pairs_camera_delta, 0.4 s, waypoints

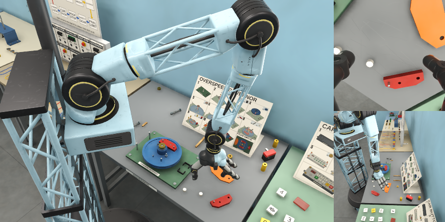R 193 290 1298, 0 75 66, 99 -7 8, 107, tips 0 -66 176, 30 124 157, 0 64 178, -30 119 162. Base. Camera 1151, 0 -75 -66

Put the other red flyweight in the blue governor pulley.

position x=+51 y=+76 z=-48 rotation rx=-0.4 ry=-13.2 rz=-11.5 grip=+1 thumb thumb_x=+0 thumb_y=+0 thumb_z=+0 index index_x=+0 index_y=+0 index_z=+0 middle middle_x=+0 middle_y=+0 middle_z=+0 ring ring_x=+0 ring_y=+6 ring_z=-6 | base forward=+0 left=+0 turn_left=+0.0
